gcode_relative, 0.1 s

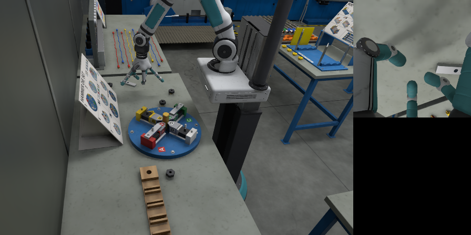R 455 -157 88, 1 0 -100, 15 -99 0, 40, tips 0 -28 133, 113 -37 129, 16 23 132, -16 22 133, -113 -36 129. Base. Camera 520 1104 835, -18 -76 -62, -98 16 8

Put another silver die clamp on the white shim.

G91 G1 X7.5 Y-10.3 Z-4.8 A0.2 B0.1 C-3.6 S39.6
